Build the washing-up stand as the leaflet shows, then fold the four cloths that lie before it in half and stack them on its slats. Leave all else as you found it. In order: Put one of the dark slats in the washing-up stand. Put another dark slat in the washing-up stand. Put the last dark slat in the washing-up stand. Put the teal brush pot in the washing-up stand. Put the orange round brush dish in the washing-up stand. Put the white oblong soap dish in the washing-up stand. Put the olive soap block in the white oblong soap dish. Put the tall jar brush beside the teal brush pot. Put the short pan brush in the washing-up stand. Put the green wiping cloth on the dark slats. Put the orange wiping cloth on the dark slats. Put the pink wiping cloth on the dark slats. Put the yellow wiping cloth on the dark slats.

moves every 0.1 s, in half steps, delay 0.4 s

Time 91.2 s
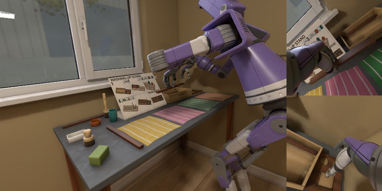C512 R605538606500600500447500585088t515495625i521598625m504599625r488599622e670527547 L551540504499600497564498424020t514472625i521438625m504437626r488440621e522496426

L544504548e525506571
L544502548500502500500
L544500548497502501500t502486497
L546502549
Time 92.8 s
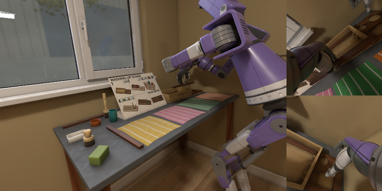C512 R605538606500600500447500585088t515495625i521598625m504599625r488599622e670527547 L584544547498599489562492422020t515472625i521438625m504437626r488440621e547501479

L474522548499500497500
L481526533501500498500e515496511
L489526519501500498500e509492509
L493520510e502492505
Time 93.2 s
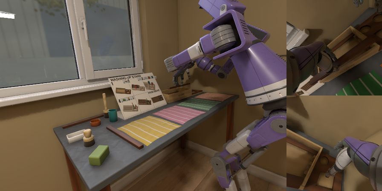C512 R605538606500600500447500585088t515495625i521598625m504599625r488599622e670527547 L578547559500599485561488422019t515472625i521438625m504437626r488440621e552500483

L497514503e499494502
L498508499e497496501
hold
hold
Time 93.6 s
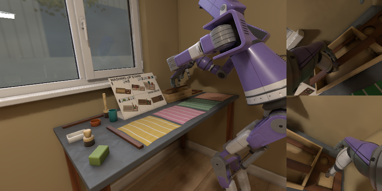C512 R605538606500600500447500585088t515495625i521598625m504599625r488599622e670527547 L574553567502599484561485422019t515472625i521438625m504437626r488440621e556499486

hold
L500500500500502500500
L500502500
L498508499500504500500
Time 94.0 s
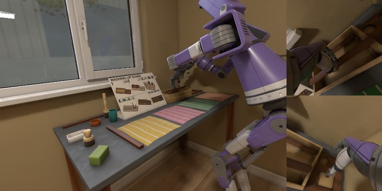C512 R605538606500600500447501585088t515495625i521598625m504599625r488599622e670527547 L573555567503599484561486422019t515472625i521438625m504437626r488440621e556498487

L498510499500504500500
L499508497501504498500
L499506497
hold
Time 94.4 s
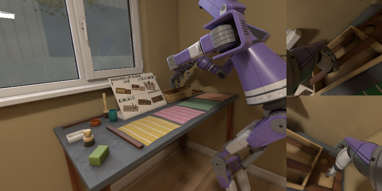C512 R605538606500600500447500585088t515495625i521598625m504599625r488599622e670527547 L573555567502599484560486422019t515472625i521438625m504437626r488440621e555498486

hold
hold
L500500500
L500502500
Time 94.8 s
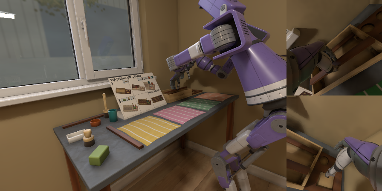C512 R605538606500600500447500585088t515495625i521598625m504599625r488599622e670527547 L573557567503599484558486420019t515472625i521438625m504437626r488440621e555499486

L500506500498500499500
L500510500
L500512500
L500514500
L500516500
L500518500
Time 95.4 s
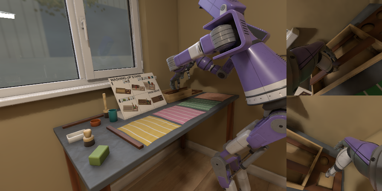C512 R605538606500600500447500585088t515495625i521598625m504599625r488599622e670527547 L573557567503599484558485420019t515472625i521438625m504437626r488440621e555500486

L500518500
L500516500
L500516500
L501516498
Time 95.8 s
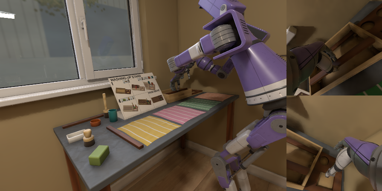C512 R605538606500600500447500585088t515495625i521598625m504599625r488599622e670527547 L573560567503599483558485420019t515472625i521438625m504437626r488440621e556501486

L501516498
L500516500
L500514500
L500510500
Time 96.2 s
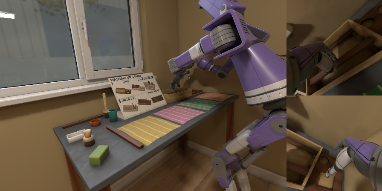C512 R605538606500600500447500585088t515495625i521598625m504599625r488599622e670527547 L573564567503599483558485420019t515472625i521438625m504437626r488440621e557503485

L500506500
L500504500
hold
hold
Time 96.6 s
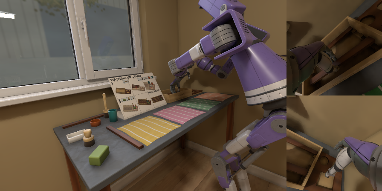C512 R605538606500600500447500585088t515495625i521598625m504599625r488599622e670527547 L573568567503599483558485420019t515472625i521438625m504437626r488440621e558505485

Lt500493498i500504499m500502499
L500504500t500499500i500500501m500500501
Lt500501500i500499500m500499500r500499500
Lt500501500i500498500m500498500r500498500
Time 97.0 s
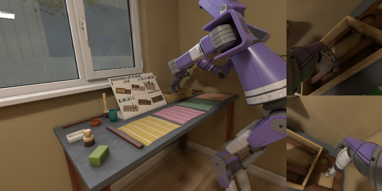C512 R605538606500600500447500585088t515495625i521598625m504599625r488599622e670527547 L573568567503599484558485420019t515472625i521438625m504438625r488440621e558505485

Lt500501499i500497499m500497499r500497500
Lt500502500i500497500m500497500r500496500
Lt500503500i500496500m500495500r500493500
Lt500501500r500494500
Lm500498500
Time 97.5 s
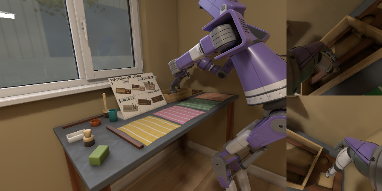C512 R605538606500600500447501585088t515495625i521598625m504599625r488599622e670527547 L573569567503599483558485420023t515475625i521436625m504437626r488439621e558505485

hold
Lt500499500
hold
hold
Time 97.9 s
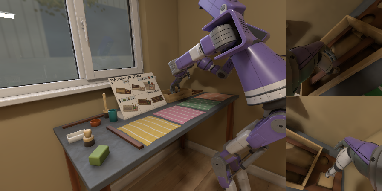C512 R605538606500600500447500585088t515495625i521598625m504599625r488599622e670527547 L573569567503599483558485420030t515477625i521432625m504431625r488432621e558505485

L499502502
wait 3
L500496500t500499499
L498492499
L497484501500498500500
L497478501503496499500
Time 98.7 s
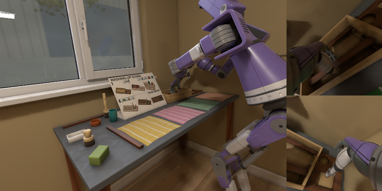C512 R605538606500600500447500585088t515495625i521598625m504599625r488599622e670527547 L573569567503599483558485420030t515476625i521431625m504431625r488431621e558506485

L499470502
L498464504503496497500
L498466504e488480501
L497474501501498498500
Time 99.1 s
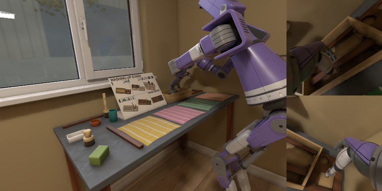C512 R605538606500600500447500585088t515495625i521598625m504599625r488599622e670527547 L573567567503599484559485421029t515475624i521431625m504431625r488431621e558505485

L497482501
L500490500501498498500
hold
hold
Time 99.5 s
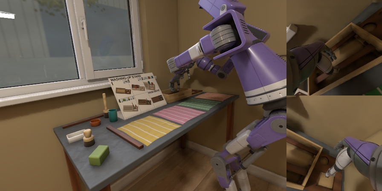C512 R605538606500600500447501585088t515495625i521598625m504599625r488599622e670527547 L572560568505599486561486422029t515475624i521431625m504431625r488431621e555502485

L500500500
hold
Lt500504500i500496500m500497500r500496500
Lt500509500i500491500m500491500r500490500
L503500499502500501500t500514500i500486500m500486499r500487500
L506498496504500502500t500517500i500484500m500483500r500485501
L508498493505500502500t500518500i500483500m500483500r500483500
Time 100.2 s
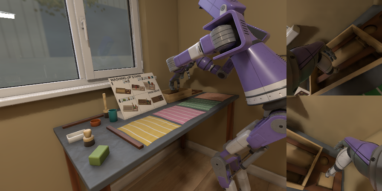C512 R605538606500600500447500585088t515495625i521598625m504599625r488599622e670527547 L572558568506599487561486422029t515475624i521431625m504431625r488431621e554501485

L510498492505500502500t500516500i500485500m500485500r500484500
L513498491507500503500i500490500
L513498491507500503500t500505500
L513498491507500503500
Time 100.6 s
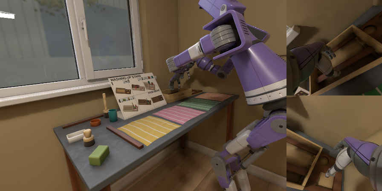C512 R605538606500600500447501585088t515495625i521598625m504599625r488599622e670527547 L573558567506599488561487422057t515489624i521417625m504417625r488417622e554501485

L513498491507500503500m500499500
L513498491507500503500
L512498492505500502500
L510498493505500502500
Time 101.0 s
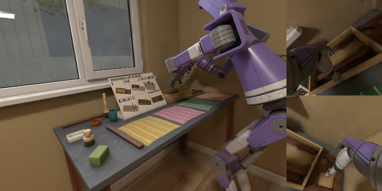C512 R605538606500600500447501585088t515495625i521598625m504599625r488599622e670527547 L575557566503600493562493422088t515504624i521402625m504402625r488402622e552502483

L506498496
L503498497
hold
hold
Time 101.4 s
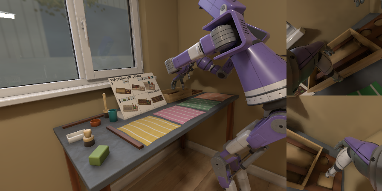C512 R605538606500600500447501585088t515495625i521598625m504599625r488599622e670527547 L578557564501600499562498421089t515505624i521401625m504402625r488401622e551503481

hold
L500504500
L500508500
L500516500
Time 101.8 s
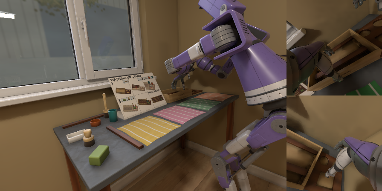C512 R605538606500600500447500585088t515495625i521598625m504599625r488599622e670527547 L579556563500600500562500421089t515505624i521401625m504401625r488401622e551504481

L500522500
L500530500501500503500
L500536500e507510499
L500538500500500500500
L500538500
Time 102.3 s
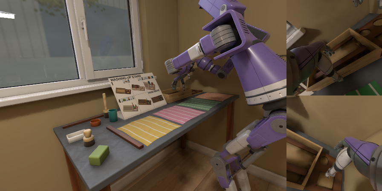C512 R605538606500600500447500585088t515495625i521598625m504599625r488599622e670527547 L579558563500600500562500421089t515505624i521401625m504401625r488401622e551504481

L500532500
L500524500
L501518498
L500510500
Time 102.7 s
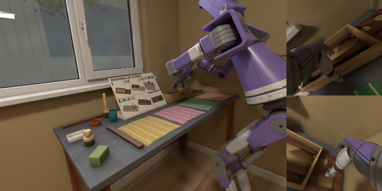C512 R605538606500600500447500585088t515495625i521598625m504599625r488599622e670527547 L579565563499600500562500421089t515505624i521401625m504401625r488401622e553507481

L500504500
hold
hold
hold
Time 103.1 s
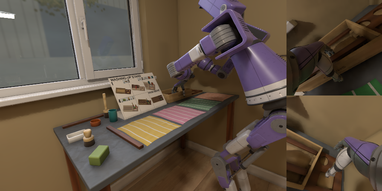C512 R605538606500600500447501585088t515495625i521598625m504599625r488599622e670527547 L579571563500600500562500421089t515505624i521401625m504401625r488401622e554510480

hold
L501500498
L503500497
L504500495
L505500494
L506500492
L507500490
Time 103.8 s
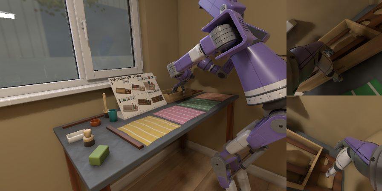C512 R605538606500600500447500585088t515495625i521598625m504599625r488599622e670527547 L579572563499600500562500421089t515505624i521401625m504401625r488401622e554510480

L507500490
L506500492
L508500493
L508500493
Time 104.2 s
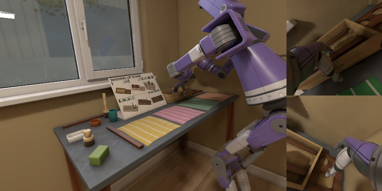C512 R605538606500600500447500585088t515495625i521598625m504599625r488599622e670527547 L580571562499600500562500421089t515505624i521401625m504401625r488401622e554511479

L509500491
L506500492
L502500495
L503500497
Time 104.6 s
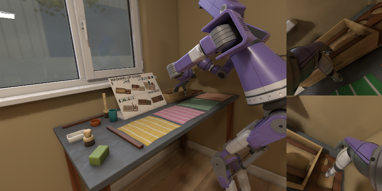C512 R605538606500600500447501585088t515495625i521598625m504599625r488599622e670527547 L582571560499600500562500421089t515505624i521401625m504401625r488401622e554511479

hold
L503500499
hold
hold
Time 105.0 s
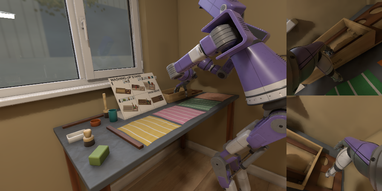C512 R605538606500600500447500585088t515495625i521598625m504599625r488599622e670527547 L583571558499600500562500421089t515505624i521401625m504401625r488401622e553512478

hold
L497500503e497492503
L493498506
L493492510501500498500
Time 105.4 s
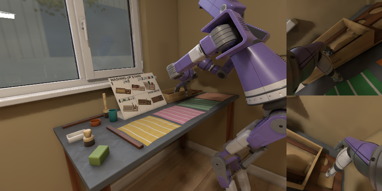C512 R605538606500600500447500585088t515495625i521598625m504599625r488599622e670527547 L583572558499600500562500421089t515505624i521401625m504401625r488401622e553512478

L493486510
L493474506
L494462504
L496456505
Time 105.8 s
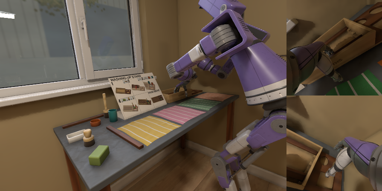C512 R605538606500600500447501585088t515495625i521598625m504599625r488599622e670527547 L582571558499600500562500421089t515505624i521401625m504401625r488401622e553511478

L498456505
L493460510
L489466515e496474509
L481474522
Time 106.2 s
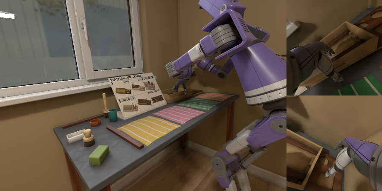C512 R605538606500600500447500585088t515495625i521598625m504599625r488599622e670527547 L581566560500600501562500421089t515505624i521401625m504401625r488401622e552509479

L476482529
L474486532
L476484533
L479488528
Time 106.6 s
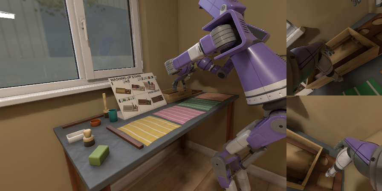C512 R605538606500600500447500585088t515495625i521598625m504599625r488599622e670527547 L580557562500600500562500421089t515505624i521401625m504401625r488401622e551504480

L484490521
L487494514
L491496509
hold
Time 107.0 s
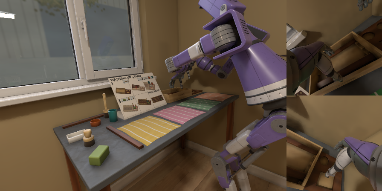C512 R605538606500600500447501585088t515495625i521598625m504599625r488599622e670527547 L575554569500600500562500421089t515505624i521401625m504401625r488401622e552501483

hold
hold
L502502496
L505504494
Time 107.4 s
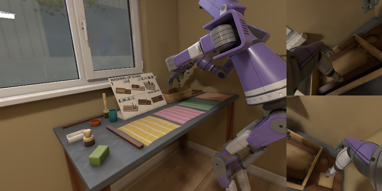C512 R605538606500600500447500585088t515495625i521598625m504599625r488599622e670527547 L572552572500600500562500421089t515505624i521401625m504401625r488401622e553500484

L510506487
L515508481
L521510474
L526514468e493506492
L528516467
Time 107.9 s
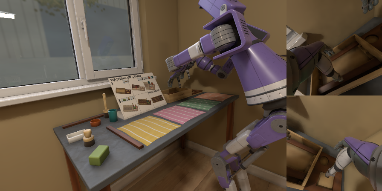C512 R605538606500600500447500585088t515495625i521598625m504599625r488599622e670527547 L572553572500600500562500421089t515505624i521401625m504401625r488401622e553500484

L525516470
L520526476497500501500
L514534484
L509540491
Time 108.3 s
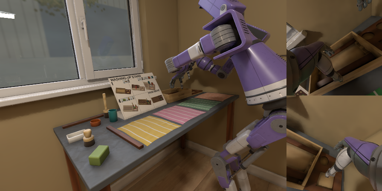C512 R605538606500600500447500585088t515495625i521598625m504599625r488599622e670527547 L576555566500600501562500421089t515505624i521401625m504401625r488401622e551502482

L504542495
L501538498
L500530500
L500522500
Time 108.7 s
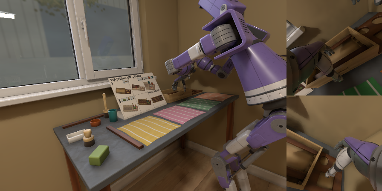C512 R605538606500600500447501585088t515495625i521598625m504599625r488599622e670527547 L581560561500600500562500421089t515505624i521401625m504401625r488401622e551505480

L500512500
hold
L500502500
hold
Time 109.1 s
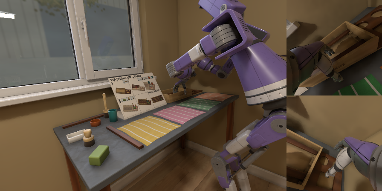C512 R605538606500600500447501585088t515495625i521598625m504599625r488599622e670527547 L581568560500600499562500421089t515505624i521401625m504401625r488401622e553510479

hold
L501500498
hold
L502500496
L504500495e496494500
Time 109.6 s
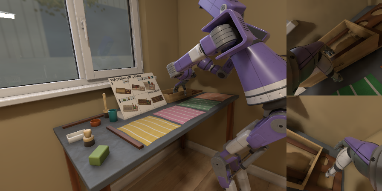C512 R605538606500600500447500585088t515495625i521598625m504599625r488599622e670527547 L581570560500600500562500421089t515505624i521401625m504401625r488401622e554510479

L504500495501500498500
L504500495
L505500494
L505500494
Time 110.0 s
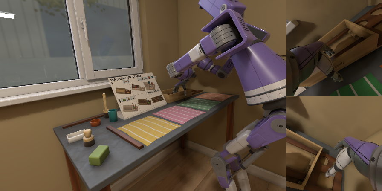C512 R605538606500600500447501585088t515495625i521598625m504599625r488599622e670527547 L582570560500600500562500421089t515505624i521401625m504401625r488401622e553511479

L505502494
L505504494
L505504494
L502502495
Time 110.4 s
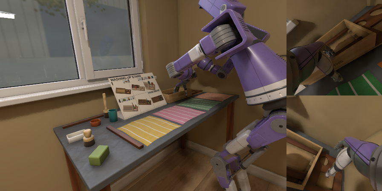C512 R605538606500600500447501585088t515495625i521598625m504599625r488599622e670527547 L583570559500600500562500421089t515505624i521401625m504401625r488401622e553510479

L502502496
hold
hold
hold
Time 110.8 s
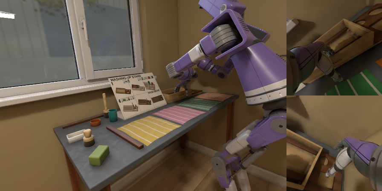C512 R605538606500600500447500585088t515495625i521598625m504599625r488599622e670527547 L584570557500600500562500421089t515505624i521401625m504401625r488401622e553511478

L499500502
L498498505
L495490506
L494482508
L494472508
L495466506
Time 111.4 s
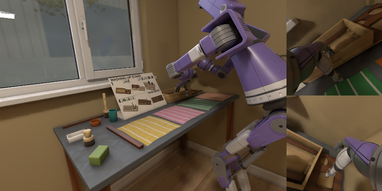C512 R605538606500600500447500585088t515495625i521598625m504599625r488599622e670527547 L584571557500600500562500421089t515505624i521401625m504401625r488401622e553511478

L495460506
L495460506
L492462507e492474507
L490464508
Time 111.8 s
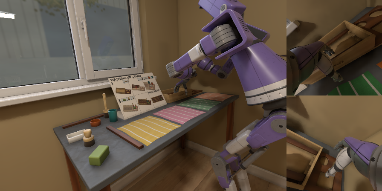C512 R605538606500600500447500585088t515495625i521598625m504599625r488599622e670527547 L583567559501600500562500421089t515505624i521401625m504401625r488401622e552509479

L486466511
L482466511
L479466512
L481470513
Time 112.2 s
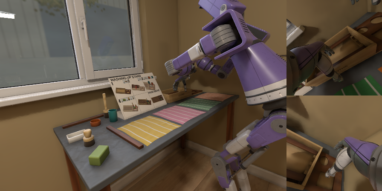C512 R605538606500600500447500585088t515495625i521598625m504599625r488599622e670527547 L581558560500600500562500421089t515505624i521401625m504401625r488401622e551505480

L483474512
L487478509
L491486505
L494492504
